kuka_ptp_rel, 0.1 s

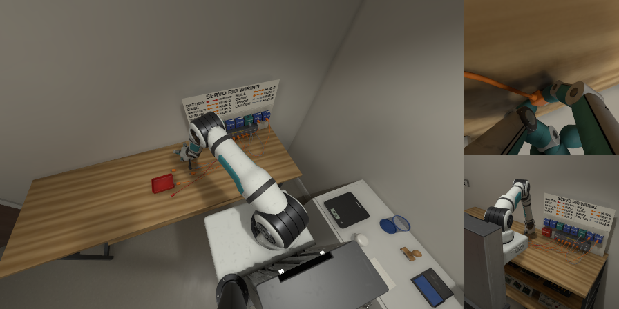R joints -20 72 83 -32 -17 21, 723 283 17, 54 36 -76, 63 42 65, 36, tips 0 28 100, 14 -3 146, 16 20 108, -15 18 106, -13 -3 146. Torso joints 875. Camera 11 165 949, 53 -19 -83, -33 -95 0

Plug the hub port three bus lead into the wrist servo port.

GRIP(35.8)
